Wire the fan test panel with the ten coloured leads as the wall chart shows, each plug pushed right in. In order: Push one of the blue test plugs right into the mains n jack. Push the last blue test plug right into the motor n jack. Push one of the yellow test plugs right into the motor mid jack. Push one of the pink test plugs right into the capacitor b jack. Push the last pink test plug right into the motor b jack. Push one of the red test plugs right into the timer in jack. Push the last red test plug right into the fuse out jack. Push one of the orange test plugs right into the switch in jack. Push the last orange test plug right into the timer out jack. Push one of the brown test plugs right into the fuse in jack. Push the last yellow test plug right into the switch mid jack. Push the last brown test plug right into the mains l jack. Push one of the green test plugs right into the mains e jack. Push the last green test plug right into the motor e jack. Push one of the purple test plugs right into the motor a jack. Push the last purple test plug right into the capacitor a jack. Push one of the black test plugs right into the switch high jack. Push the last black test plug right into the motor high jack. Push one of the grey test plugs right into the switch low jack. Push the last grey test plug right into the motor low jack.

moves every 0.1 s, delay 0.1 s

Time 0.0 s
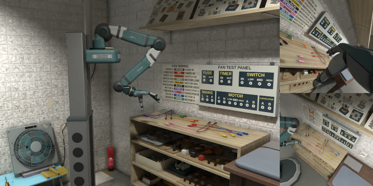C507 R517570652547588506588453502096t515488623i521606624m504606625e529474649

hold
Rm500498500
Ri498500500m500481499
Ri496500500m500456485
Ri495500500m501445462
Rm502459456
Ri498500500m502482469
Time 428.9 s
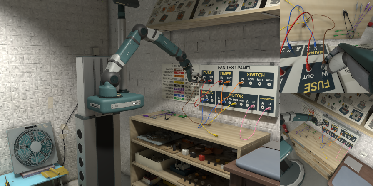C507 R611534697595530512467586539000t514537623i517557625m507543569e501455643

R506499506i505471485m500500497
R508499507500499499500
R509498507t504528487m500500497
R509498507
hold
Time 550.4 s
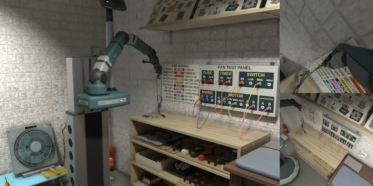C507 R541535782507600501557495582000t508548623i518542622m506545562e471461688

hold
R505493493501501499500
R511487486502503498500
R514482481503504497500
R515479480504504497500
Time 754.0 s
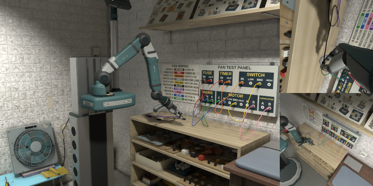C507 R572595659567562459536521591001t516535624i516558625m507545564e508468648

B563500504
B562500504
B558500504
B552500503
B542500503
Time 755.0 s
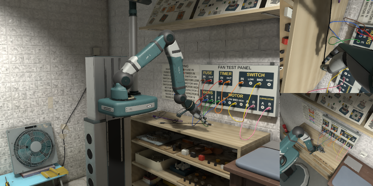C507 R602595625568562461534521592001t516535624i516558625m507545564e538468613

hold
hold
hold
hold
Rt500507498
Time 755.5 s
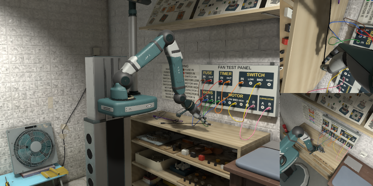C507 R602595626568562460535521591001t516535624i516558625m507545564e538468613

R502500497500501500500
R507500491500503500500
R512500485500504499500
R515500482500505499500
R515500481500505499500
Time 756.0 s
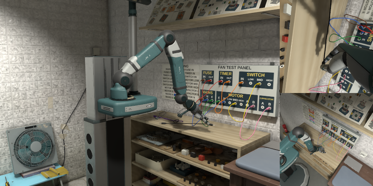C507 R605595622567561458538520590001t515535624i516558625m507545564e539468611

R515499481500505499500
R514499481500505499500
R515500480500505499500
R515500480500504499500
R515500481500504499500
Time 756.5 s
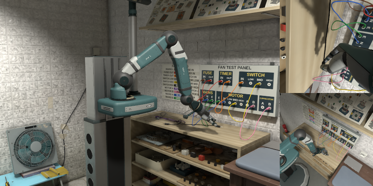C507 R613595612564561453546519587001t515535624i516558625m507545564e542470606

R514500481500504499500
R514500481500504499500
R514500481500504500500
R514500482500504500500
R511500485500503499500
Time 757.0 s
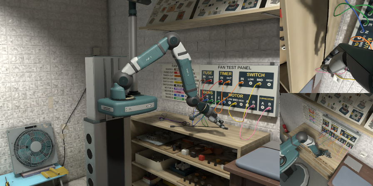C507 R621595601561560448553519583001t515535624i516558625m507545564e544472601

R506499491
hold
hold
R500500500500500500500
hold
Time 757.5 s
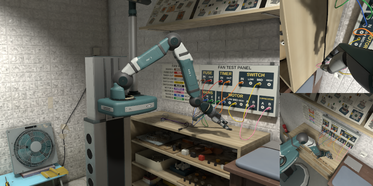C507 R623595597560559446555519581001t515535624i516558625m507545564e545473599

hold
hold
R499500501
hold
hold
hold
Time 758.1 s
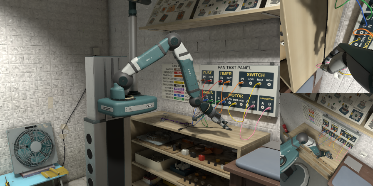C507 R623595598560559446555518581001t515535624i516558625m507545564e545473599

hold
hold
hold
hold
hold
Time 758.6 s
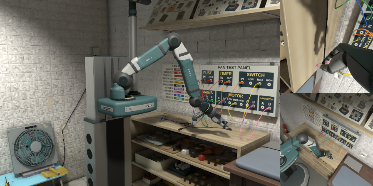C507 R623595598560560446555518581001t515535624i516558625m507545564e545473599

hold
hold
hold
hold
hold
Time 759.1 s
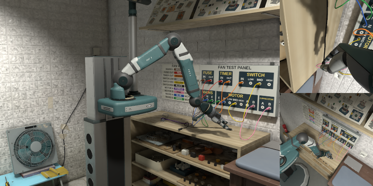C507 R623595598560560446555518581001t515535624i516558625m507545564e545473599

hold
hold
hold
hold
hold
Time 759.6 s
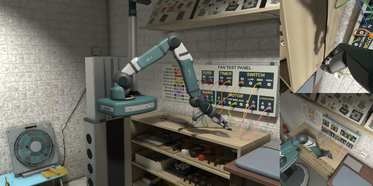C507 R623595598560560446555518581001t515535624i516558625m507545564e545473599

hold
hold
hold
hold
hold
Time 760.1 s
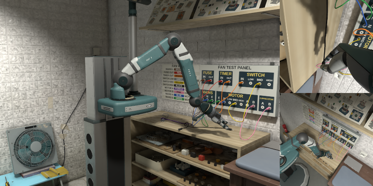C507 R623595598560560446555518581001t515535624i516558625m507545564e545473599

hold
hold
hold
hold
hold
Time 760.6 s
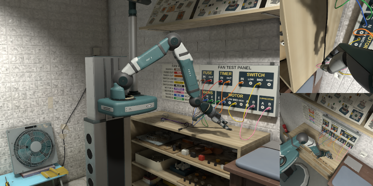C507 R623595598560560446555518581001t515535624i516558625m507545564e545473599

hold
hold
R501504501502501498500
R501509503504502495500
R501512504505503494500
R500512504506503494500
